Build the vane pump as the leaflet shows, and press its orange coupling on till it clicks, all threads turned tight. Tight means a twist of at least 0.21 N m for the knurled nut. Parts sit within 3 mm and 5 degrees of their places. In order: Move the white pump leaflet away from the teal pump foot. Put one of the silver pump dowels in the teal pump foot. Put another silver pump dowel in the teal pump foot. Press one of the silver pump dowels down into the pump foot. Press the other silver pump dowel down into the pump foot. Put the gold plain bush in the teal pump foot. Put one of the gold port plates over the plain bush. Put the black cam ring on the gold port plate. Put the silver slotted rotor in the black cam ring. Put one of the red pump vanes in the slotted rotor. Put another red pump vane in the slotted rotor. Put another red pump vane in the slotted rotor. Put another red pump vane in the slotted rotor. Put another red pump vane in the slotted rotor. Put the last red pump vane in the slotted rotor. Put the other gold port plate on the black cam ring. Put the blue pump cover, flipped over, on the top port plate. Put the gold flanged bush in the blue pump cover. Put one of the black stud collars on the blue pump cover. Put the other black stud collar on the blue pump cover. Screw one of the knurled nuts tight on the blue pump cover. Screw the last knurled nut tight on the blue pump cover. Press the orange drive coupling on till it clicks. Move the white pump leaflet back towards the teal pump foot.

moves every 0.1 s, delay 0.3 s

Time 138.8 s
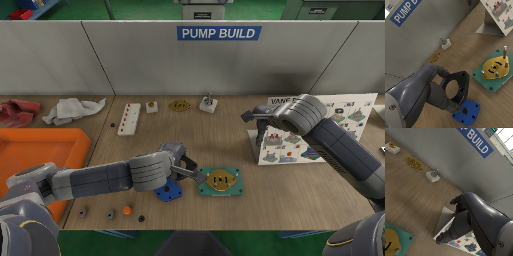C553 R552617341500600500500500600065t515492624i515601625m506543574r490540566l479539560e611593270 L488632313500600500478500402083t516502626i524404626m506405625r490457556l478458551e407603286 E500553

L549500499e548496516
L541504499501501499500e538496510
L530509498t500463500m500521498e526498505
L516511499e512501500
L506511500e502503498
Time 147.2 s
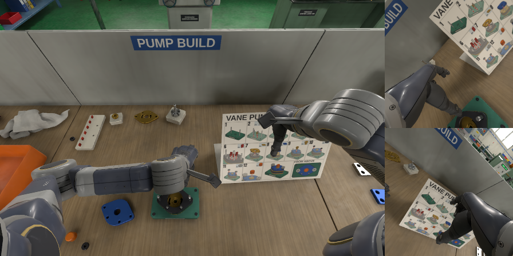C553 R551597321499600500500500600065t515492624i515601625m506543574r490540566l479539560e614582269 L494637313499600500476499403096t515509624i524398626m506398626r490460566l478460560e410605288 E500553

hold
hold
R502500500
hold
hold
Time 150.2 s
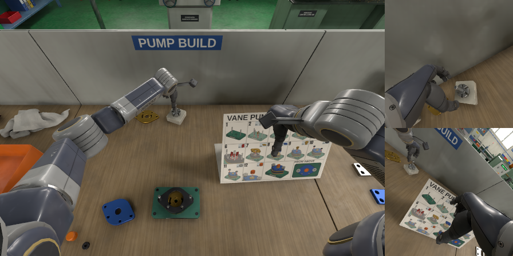C553 R552597322500600500500500600065t515492624i515601625m506543574r490540566l479539560e617583269 L473641399500600500513499401062t515492624i524414626m506414625r490460566l479461560e428586310 E500553

L502525502501493501500
L502528503500492501500
L502525502500494500500
L501520500501497500500
L499516499501498500500
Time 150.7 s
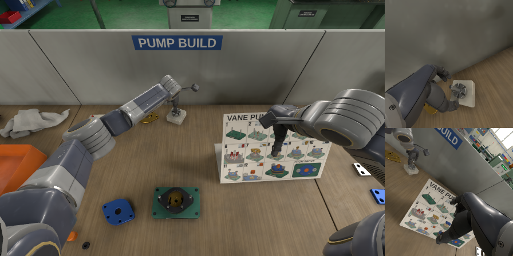C553 R552597322500600500500500600065t515492624i515601625m506543574r490540566l479539560e617583269 L474650400500600500521500402062t515492624i524414626m506414625r490460566l479461560e433588310 E500553

L499513499
L499506499
hold
hold
hold
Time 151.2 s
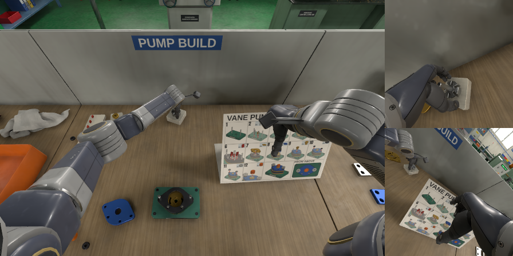C553 R552597322500600500500500600065t515492624i515601625m506543574r490540566l479539560e617583269 L475660401499600500526500403062t515492624i524414626m506414625r490460566l479461560e440591310 E500553

Lt500495500i500502500m500504500
Li500503500m500505500
Lt500495500m500505500
Lt500496500i500504500m500505500
Lt500496500i500504500m500505500
Lt500496500i500504500m500505500
Lt500496500i500506500m500505500
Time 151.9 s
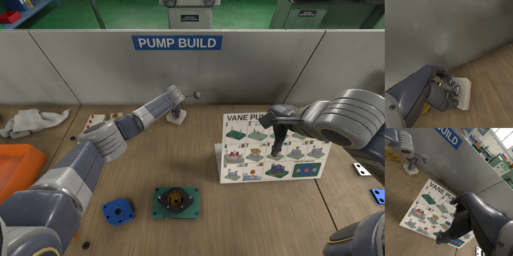C553 R552597322500600500500500600065t515492624i515601625m506543574r490540566l479539560e617583269 L475660401499600500526501403055t515488624i524417626m506418625r490460566l479461560e440591310 E500553

Lt500501500i500506500m500505500
Li500507500m501500500
Lt500496499i500503499m500502499
Lt501485498i499504499m500505499r500500498l500500498
Lt501478496i499508498m500509497r500500497l501500497
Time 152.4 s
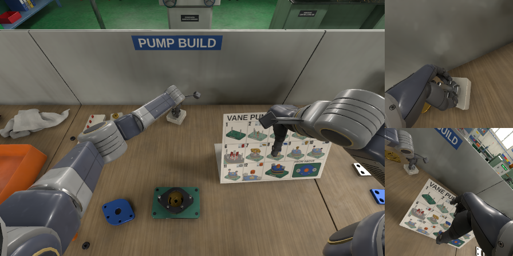C553 R552597322500600500500500600065t515492624i515601625m506543574r490540566l479539560e617583269 L475660401499600501526501403044t515484625i524424626m506425626r490460566l479461560e440591310 E500553

Lt501477495i499510498m500510497r500500497
Li499512498m500511497r500500497l501499497
Lr500500497
Lr500500497l500500498
Lr500500497l500500498
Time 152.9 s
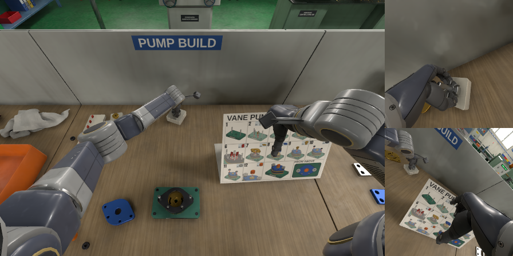C553 R552597322500600500500500600065t515492624i515601625m506543574r490540566l479539560e617583269 L475660401499600500526501403041t515482624i524425626m506426625r490460564l479461557e440591310 E500553

hold
Lt502478495r500499497l500499498
hold
hold
L499497498r500499499l500499499
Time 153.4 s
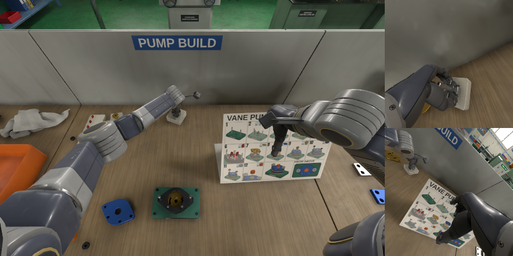C553 R552597322500600500500500600065t515492624i515601625m506543574r490540566l479539560e617583269 L475660401499600501526501403041t515482624i524426626m506427625r490460559l479460553e440591310 E500553

L499494498499500499500
L499490499t502481497i498511498m500509498r499499499l500499499
L499486499t502484497i498509498m500508498r499499499e495493503
L499481498t502481496i498511498m500509497
L499478498t502479496m500510497r500499499
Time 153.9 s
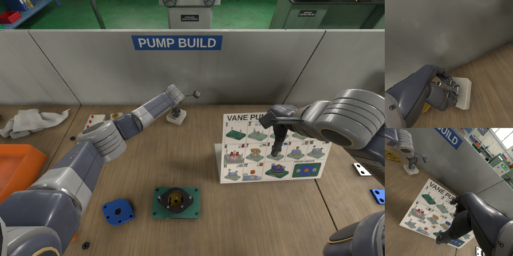C553 R552597322500600500500500600065t515492624i515601625m506543574r490540566l479539560e617583269 L475659401500600500526500403041t515482624i524426626m506427625r490458557l478458552e439591309 E500553

L500485499t502478495i499512498
L499494499m500510497
hold
hold
L500498488500501500500
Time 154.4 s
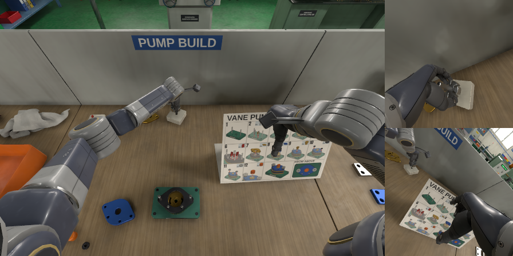C553 R552597322500600500500500600065t515492624i515601625m506543574r490540566l479539560e617582269 L475651401500600500526500403041t516482624i524426626m506427625r490457556l478458551e436588311 E500553

L500497475
L500496464500501500500
L501495456500502500500e472513484
L502495447500502500500e471515480
L503494440500502500500e473517477
L503494436500503500500e476518475
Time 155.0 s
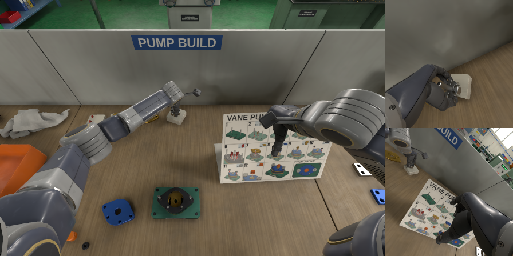C553 R552597321500600500500500600065t515492624i515601625m506543574r490540566l479539560e617582269 L475651392500600500525500403041t516482624i524426626m506427625r490457556l478458551e428592307 E500553

L503494435499503500500e480517474
L503495434499503500500e484516475
L503495434499503501500e487514476
L503495434499502501500e490513477
L503494435499502500500e492512478
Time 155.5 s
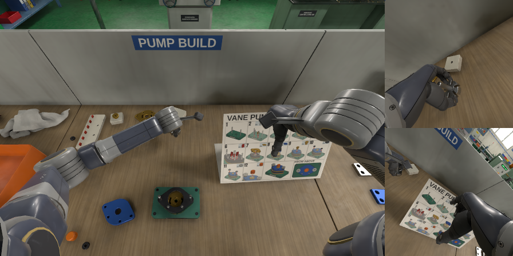C553 R552597322500600500500500600065t515492624i515601625m506543574r490540566l479539560e617583269 L477648360500600501520501402041t516482624i524426626m506427625r490457556l478458551e414602293 E500553

L503495435499503500500e493510481
L503495435499503501500e496508485
L502495437499503501500e500507489
L502496441e503506493
L502501449499502501500e505505497
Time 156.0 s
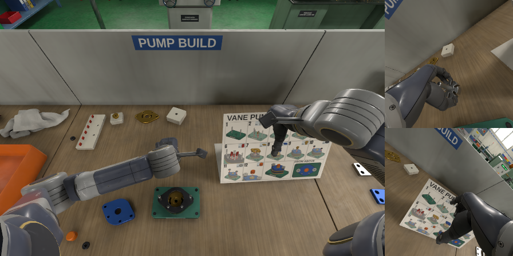C553 R552597322500600500500500600065t515492624i515601625m506543574r490540566l479539560e617583269 L480645328500600501516501401041t516482624i524426626m506427625r490457556l478458551e408609280 E500553

L502506460
L501512476
L500515489
L499510496
L499503499500501500500
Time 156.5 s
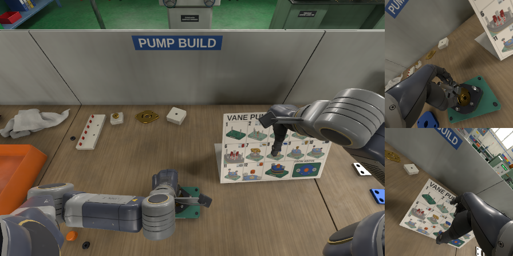C553 R552597322500600500500500600065t515492624i515601625m506543574r490540566l479539560e617583270 L482645296500600501512501401041t516482624i524426626m506427625r490457556l478458551e409612277 E500553

hold
Lt500478495i498513497
L500499499
L501504499500502500500
L502510499500505501500
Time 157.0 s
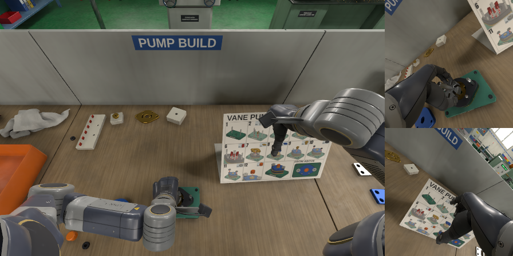C553 R552597322500600500500500600065t515492624i515601625m506543574r490540566l479539560e617583269 L482649293499600500511500401041t516482624i524426626m506427625r490457556l478458551e409611277 E500553

L501511499500506501500
L500509498500505500500
L500505499
L500503499
L500502499
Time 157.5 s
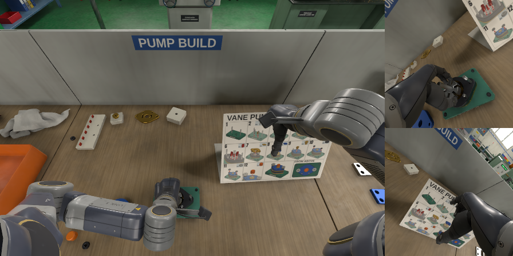C553 R552597322500600500500500600065t515492624i515601625m506543574r490540566l479539560e617583269 L482653293498600500505500400041t515482624i524426626m506427625r490457556l478458551e407610278 E500553

L500501499t503478495
L499501499
L499502499
hold
hold
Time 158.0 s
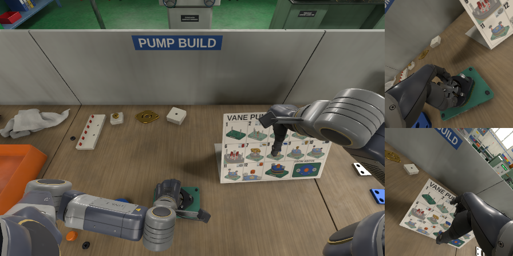C553 R552597322500600500500500600065t515492624i515601625m506543574r490540566l479539560e617583269 L483655293499600500503500400041t515482624i524426626m506427625r490457556l478458551e407609278 E500553

L500498499
L500494499
L500492499
L499493499
hold
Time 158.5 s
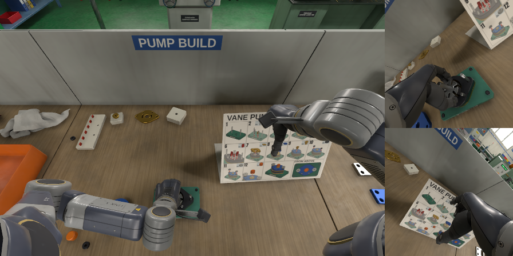C553 R552597322500600500500500600065t515492624i515601625m506543574r490540566l479539560e617583269 L483655293499600500503500400041t516482624i524426626m506427625r490457556l478458551e407609278 E500553

hold
hold
L499500500499497499500
L498502500498495497500
L498503500498494497500
L498502500498495497500
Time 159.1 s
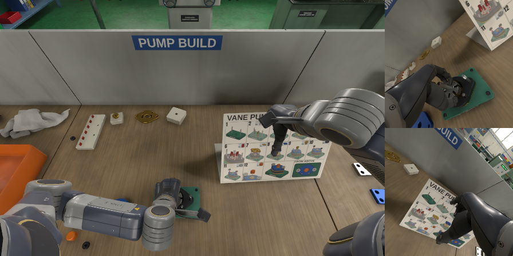C553 R552597322500600500500500600065t515492624i515601625m506543574r490540566l479539560e617583269 L483653293499600500503500400041t516482624i524426626m506427625r490457556l478458551e407609278 E500553

L498501500499497498500
L499502499
L500502499
L500501499
L500501499
